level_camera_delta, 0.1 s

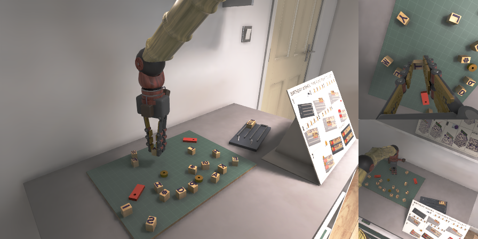R -81 372 618, 0 100 1, 92 0 -39, 23. Base. Camera 445, 0 40 91, 100 1 0

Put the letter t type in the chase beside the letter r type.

R535490522499502499496 B500500500
